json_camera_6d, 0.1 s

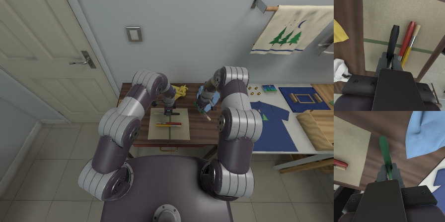R 237 -13 910, 0 53 85, 84 -45 29, 17. L 10 15 896, 0 53 85, -1 85 -53, 17. Base. Head 0 57. Camera 1618, 0 -54 -84
{"right": {"position": [0.237, -0.013, 0.910], "rotation": [-0.538, -0.715, 0.447, 0.843, -0.455, 0.287], "gripper": 0.017}, "left": {"position": [0.010, 0.015, 0.896], "rotation": [1.000, 0.011, -0.005, -0.012, 0.850, -0.526], "gripper": 0.017}, "base": [0.000, 0.000, 0.000], "head": [0.002, 1.001]}

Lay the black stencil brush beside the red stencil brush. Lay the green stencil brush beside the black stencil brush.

{"right": {"position": [0.243, 0.005, 0.897], "rotation": [-0.657, -0.637, 0.404, 0.754, -0.558, 0.346], "gripper": 0.011}, "left": {"position": [0.016, 0.035, 0.883], "rotation": [1.000, 0.011, -0.006, -0.013, 0.848, -0.530], "gripper": 0.011}, "base": [0.000, 0.000, 0.000], "head": [0.003, 1.001]}
